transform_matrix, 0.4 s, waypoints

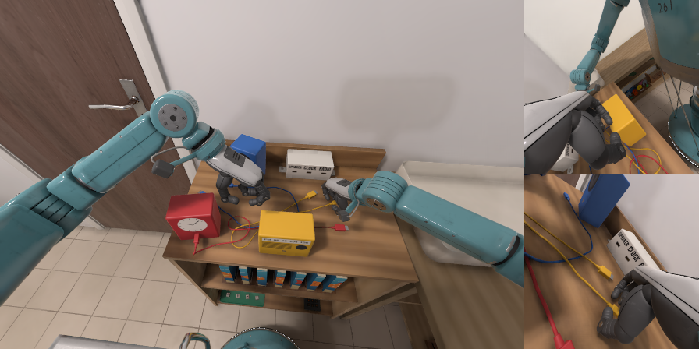R 523 -173 0, 1 -4 -100, 90 43 -1, 10, tips 18 29 106, 18 64 108, 6 43 74. L 390 71 169, -15 0 -99, -1 100 0, 9, tips 18 -30 106, 18 -65 108, 6 -43 74. Base. Head 6 49. Camera 153 8 542, 66 7 -75, 10 -100 0
right matrix: -0.427 0.904 0.009 0.523 0.903 0.427 -0.037 -0.173 -0.037 -0.007 -0.999 0.000; gripper: 0.010; thumb: 0.018 0.029 0.106; index: 0.018 0.064 0.108; middle: 0.006 0.043 0.074
left matrix: -0.989 -0.013 -0.145 0.390 -0.013 1.000 -0.001 0.071 0.145 0.000 -0.989 0.169; gripper: 0.009; thumb: 0.018 -0.030 0.106; index: 0.018 -0.065 0.108; middle: 0.006 -0.043 0.074
base: 0.000 0.000 0.000
head: 0.099 0.851

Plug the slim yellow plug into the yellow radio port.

right matrix: -0.427 0.904 0.010 0.523 0.903 0.427 -0.037 -0.173 -0.038 -0.007 -0.999 -0.005; gripper: 0.005; thumb: 0.018 0.033 0.106; index: 0.018 0.061 0.108
left matrix: -0.989 -0.013 -0.145 0.390 -0.013 1.000 -0.002 0.071 0.145 0.000 -0.989 0.169; thumb: 0.018 -0.029 0.107; middle: 0.006 -0.044 0.075
head: 0.097 0.850
